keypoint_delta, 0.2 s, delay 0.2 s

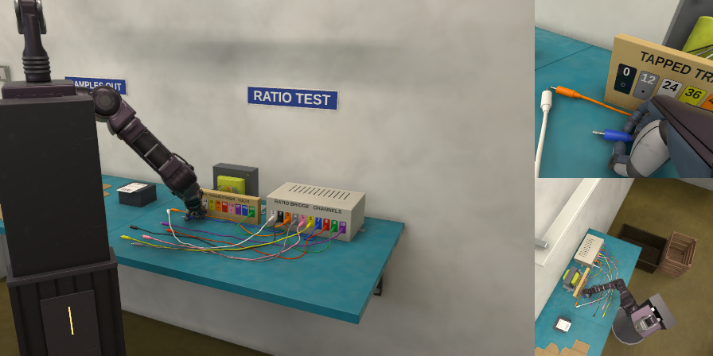R -307 726 1776, -38 90 22, 50 0 87, 5, tips 15 27 91, 15 54 91, 5 36 62, -9 34 55, -18 33 50. Base. Camera 724, 0 30 95, 100 0 0

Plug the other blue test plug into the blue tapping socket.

R508492510497500487487500480t499505497i501492497m500500497r500500497l500500498 B500500500
